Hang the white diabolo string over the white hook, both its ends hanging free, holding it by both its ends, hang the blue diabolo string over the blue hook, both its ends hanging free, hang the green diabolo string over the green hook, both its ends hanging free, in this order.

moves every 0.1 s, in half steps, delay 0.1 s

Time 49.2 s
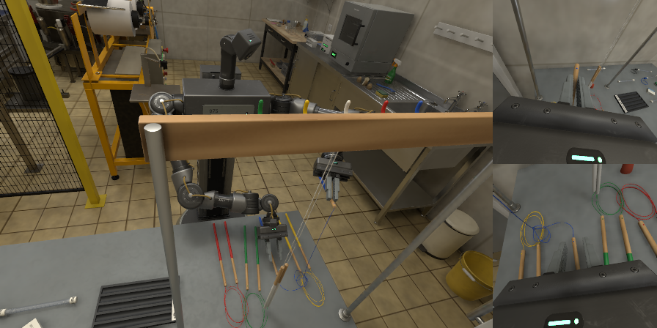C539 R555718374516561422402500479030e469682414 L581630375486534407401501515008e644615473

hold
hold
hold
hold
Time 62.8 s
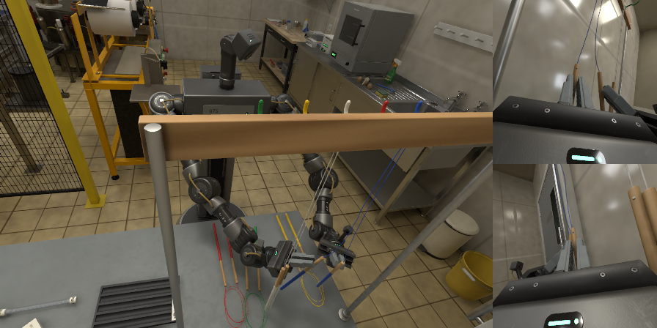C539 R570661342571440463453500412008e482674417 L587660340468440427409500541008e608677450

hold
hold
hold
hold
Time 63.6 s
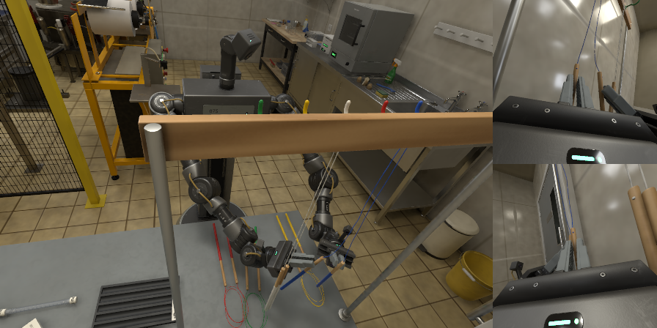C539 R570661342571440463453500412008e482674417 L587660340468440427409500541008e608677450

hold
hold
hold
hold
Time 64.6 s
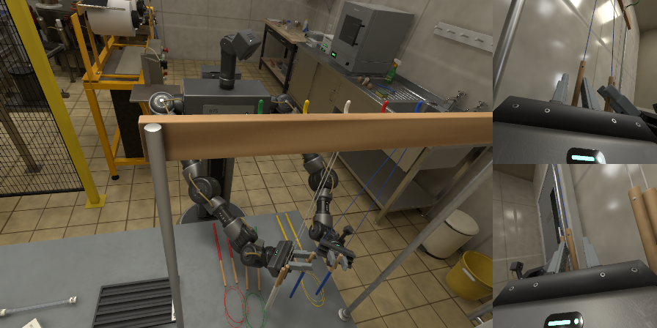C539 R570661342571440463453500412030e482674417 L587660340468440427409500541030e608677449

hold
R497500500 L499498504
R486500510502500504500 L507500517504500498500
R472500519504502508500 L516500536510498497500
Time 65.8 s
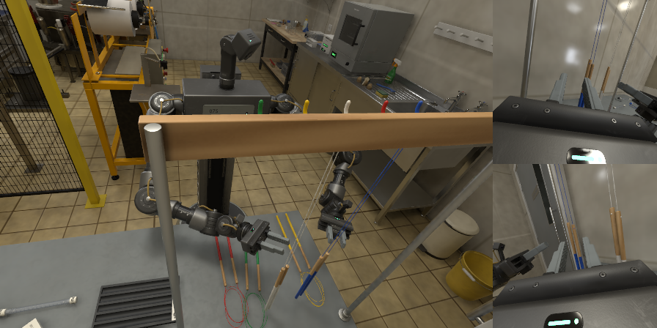C539 R550665355579470447445501417030e435679402 L593666362469471409405499532030e638661475

R468546514519522528500e472494498 L482548526539486490500
R470550511520524527500 L478548524537486492500
R471554509522526525500 L475552522536486491500
R471554507522528525500 L476552517534488490500
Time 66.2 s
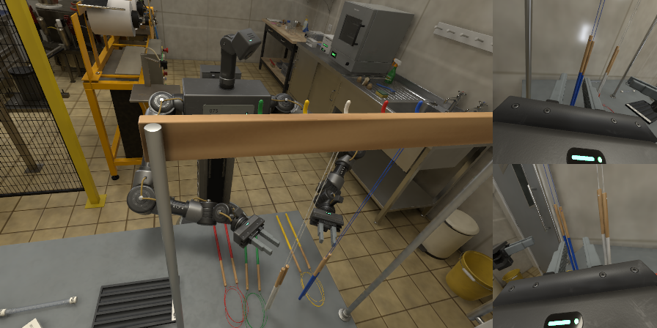C539 R544674358574492433433501426030e429678402 L589674367477496403403498523030e642656480

R472556505521530522500 L475554514535488492500
R473556503522530520500 L475552512533490494500
R476558503525530517500 L473554508532490493500
R474556499526532516500 L475554504531494495500
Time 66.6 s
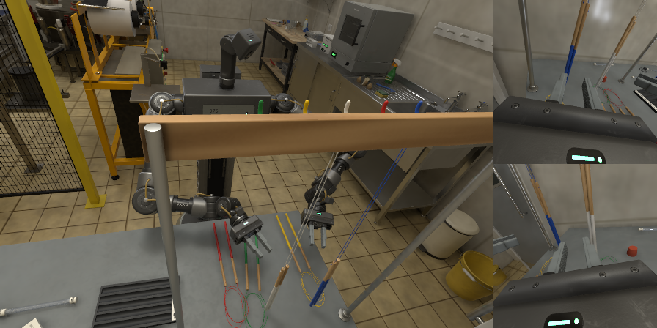C539 R538686359557515420419500442030e433683406 L584686370486521403401500514030e642654477

R477556498526532511500 L474552502528494495500
R476558496526532511500e551504507 L477550501527496497500e490488466
R478558497526532511500e552488495 L476552500524496497500e486490461
R478558497526534511500e554474489 L475550497524496497500e484492460
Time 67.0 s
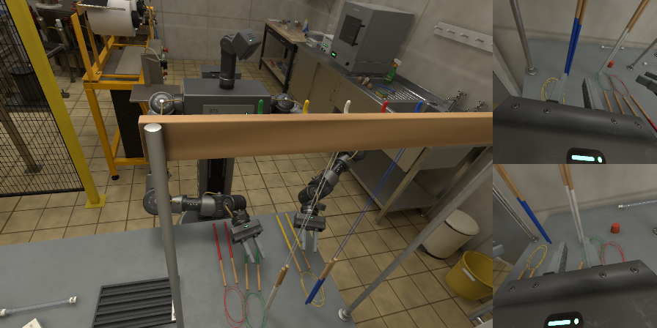C539 R534696359541531414410502457030e439686408 L580695370489536407401500511030e640653473

R480558498526534508500e551472490 L475552494522496496500e479498461
R481558499526534508500e548480497 L476550493521498498500
R481558499526534508500 L476552493518498498500
R486556500527534507500 L475548490517498500500
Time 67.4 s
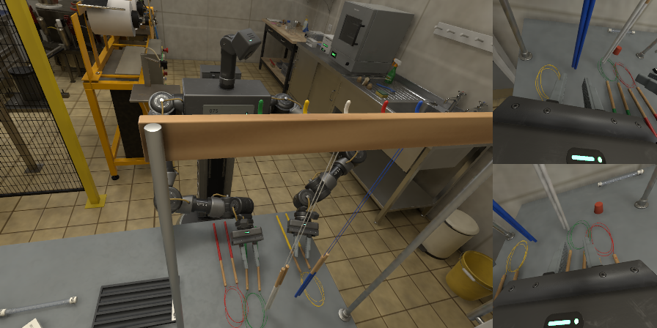C539 R530707359520547414402502478030e449682406 L575704369492548413400500509030e636653466

R487552501523530506500 L478544490514498500500
R490540500517524504500 L484532489510500500500
R493524500510516502500 L489520492506500499500
R497510500 L495508497
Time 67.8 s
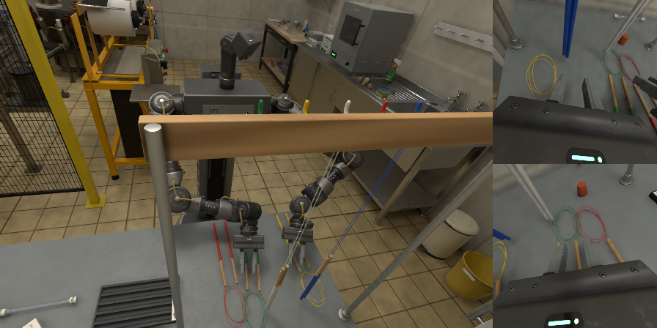C539 R528716358503559419400500496030e456683410 L572712367493555417400500509030e632655460

L498502499
hold
hold
hold
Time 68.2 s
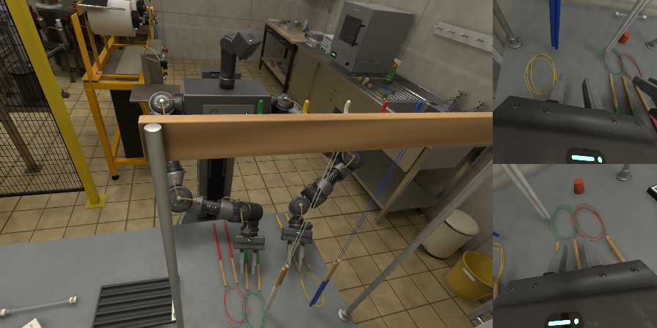C539 R528717359501560420400500498030e458684411 L571713366493556417400500508030e631655459

hold
hold
hold
hold
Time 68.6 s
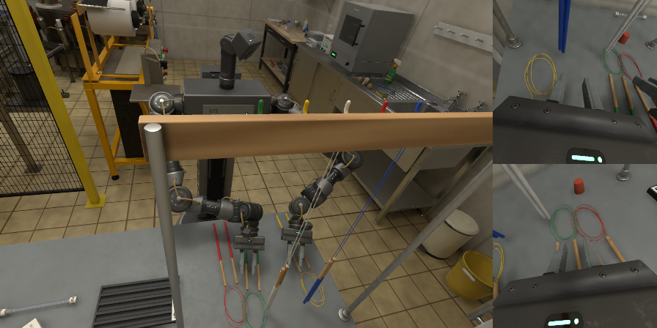C539 R528717359501560420400500498030e458684411 L571713366493556417400500509030e631655459

hold
hold
hold
hold
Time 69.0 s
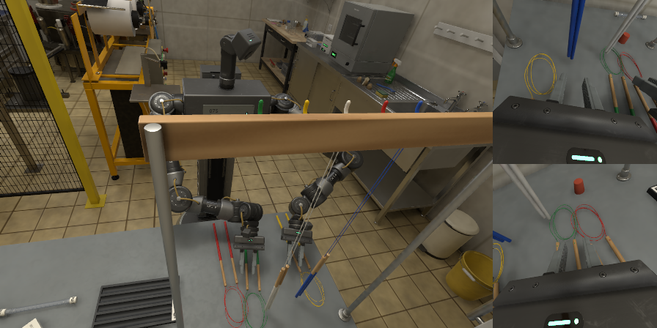C539 R528717359501560420400500498030e458684411 L571713366493556417400500509030e631655459

hold
hold
hold
hold
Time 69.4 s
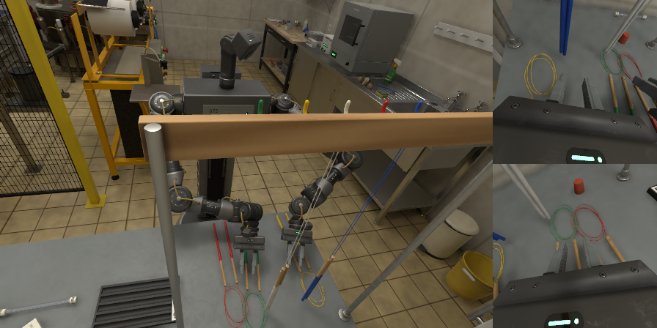C539 R528717359501560420400500498030e458684411 L571713366493556417400500509030e631655459

hold
hold
hold
hold
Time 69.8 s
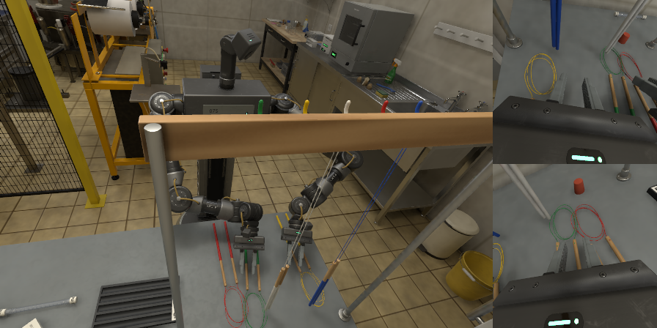C539 R528717359501560420400500498030e458684411 L571713366493556417400500509030e631655459

hold
hold
hold
hold
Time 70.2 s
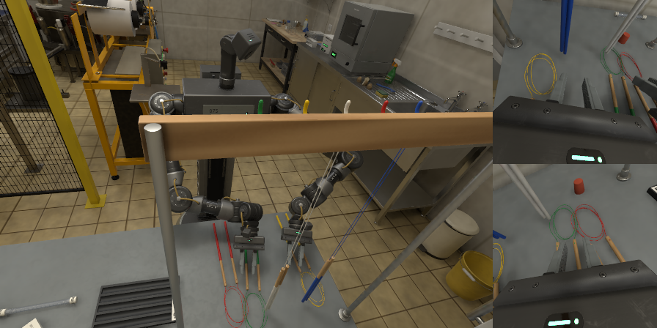C539 R528717359501560420400500498030e458684411 L571713366493556417400500509030e631655459

hold
hold
hold
hold
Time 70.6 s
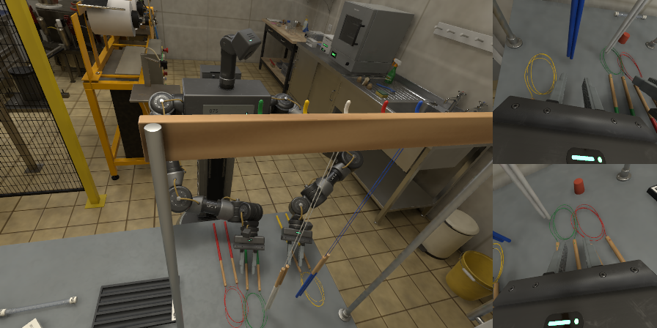C539 R528717359501560420400500498030e458684411 L571713366493556417400500509030e631655459

hold
hold
hold
hold
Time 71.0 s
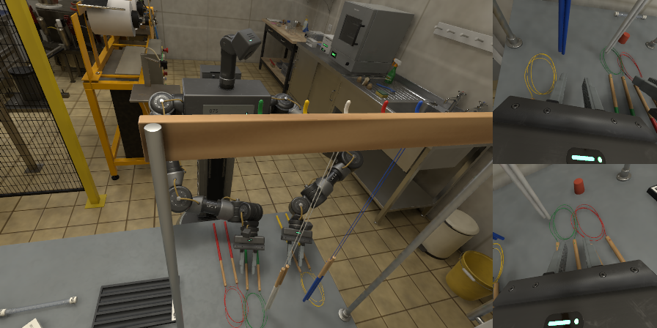C539 R528717359501560420400500498030e458684411 L571713366493556417400500509030e631655459

hold
hold
hold
hold
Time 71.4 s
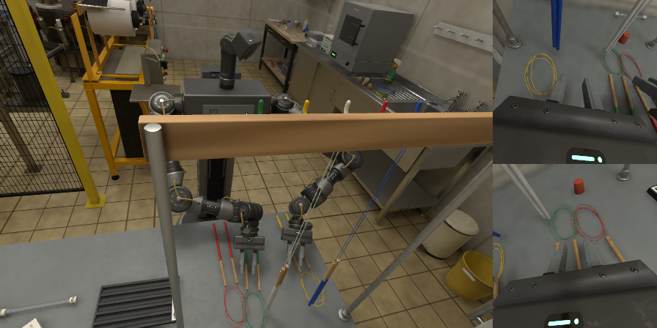C539 R528717359501560420400500498030e458684411 L571713366493556417400500509030e631655459

hold
hold
hold
hold
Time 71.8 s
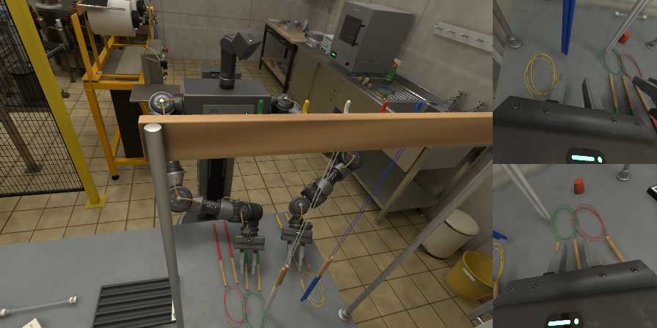C539 R528717359501560420400500498030e458684411 L571713366493556417400500509030e631655459

hold
hold
hold
hold
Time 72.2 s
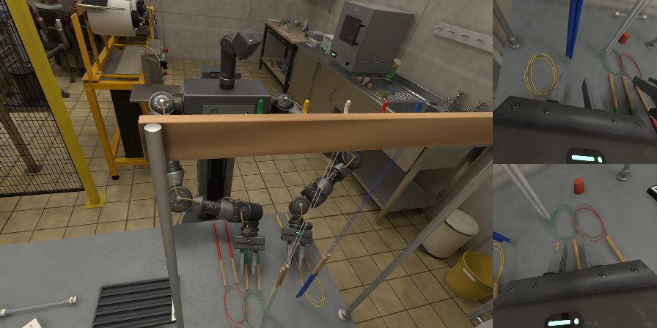C539 R528717359501560420400500498030e458684411 L571713366493556417400500509030e631655459

hold
hold
hold
hold
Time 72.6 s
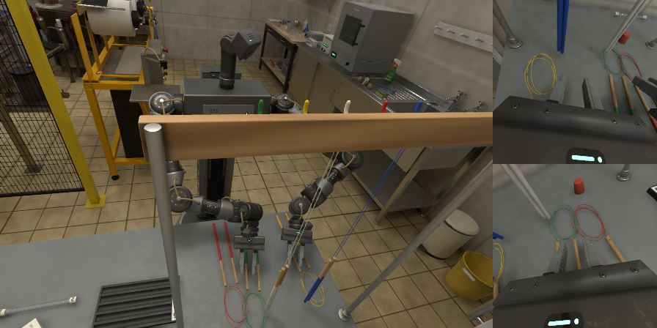C539 R528717359501560420400500498030e458684411 L571713366493556417400500509030e631655459

hold
hold
hold
hold
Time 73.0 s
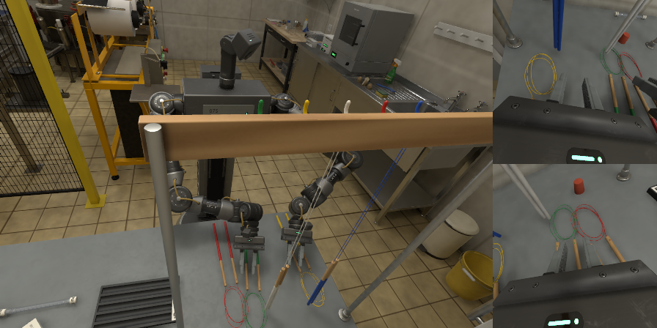C539 R528717359501560420400500498030e458684411 L571713366493556417400500509030e631655459

hold
hold
hold
hold
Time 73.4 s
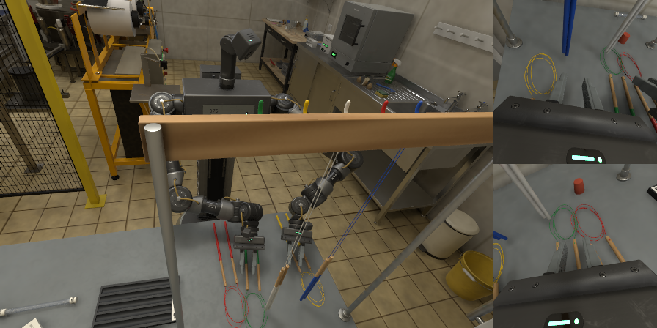C539 R528717359501560420400500498030e458684411 L571713366493556417400500509030e631655459

hold
hold
hold
hold
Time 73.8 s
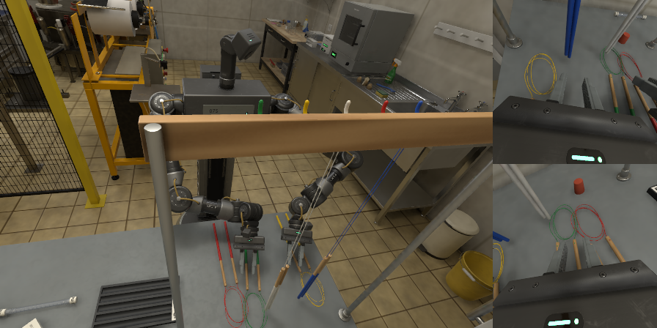C539 R528717359501560420400500498030e458684411 L571713366493556417400500509030e631655459

hold
hold
hold
hold
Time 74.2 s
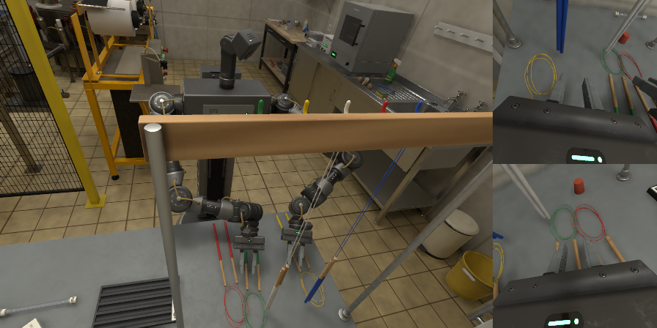C539 R528717359501560420400500498030e458684411 L571713366493556417400500509030e631655459

hold
hold
hold
hold
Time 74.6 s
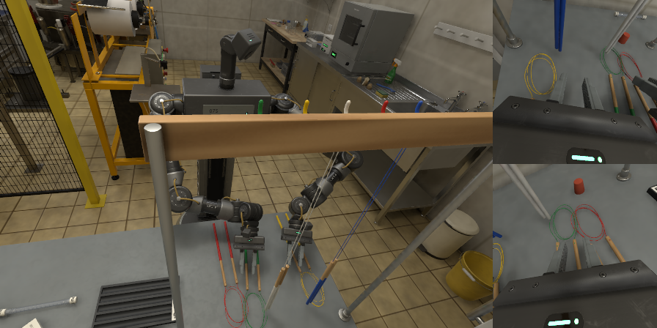C539 R528717359501560420400500498030e458684411 L571713366493556417400500509030e631655459

hold
hold
hold
hold
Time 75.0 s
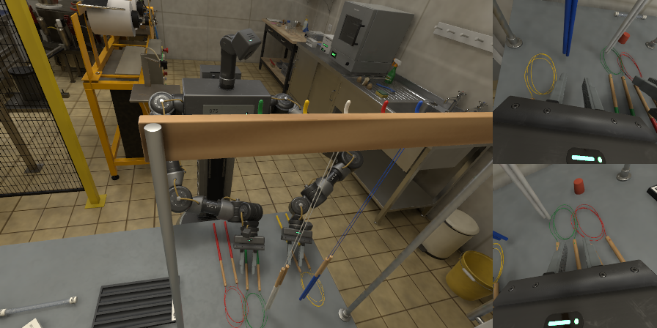C539 R528717359501560420400500498030e458684411 L571713366493556417400500509030e631655459

hold
hold
hold
hold
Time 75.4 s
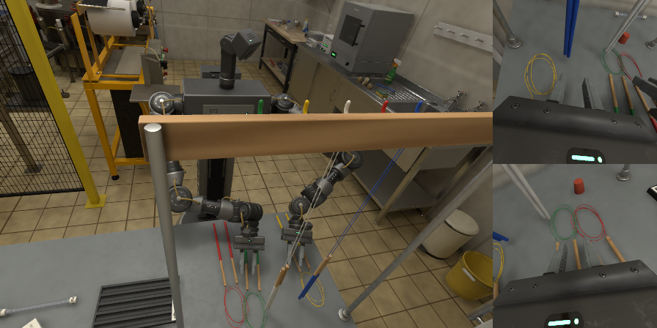C539 R528717359501560420400500498030e458684411 L571713366493556417400500509030e631655459

hold
hold
hold
hold
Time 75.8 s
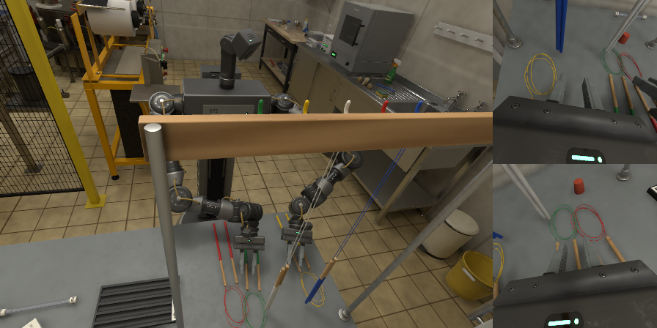C539 R528717359501560420400500498030e458684411 L571713366493556417400500509030e631655459

hold
hold
R502516501503500500495
R504532501504498501500
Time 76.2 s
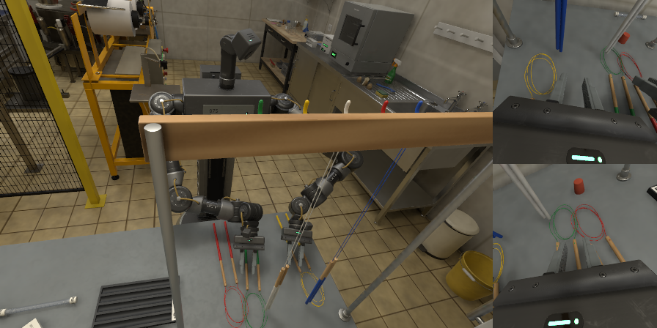C539 R528717358501560420400500498030e458684411 L571713366493556417400500509030e631655459

R506548502507498500500
R506550502506498499500
R504544501
R502530501503498500500
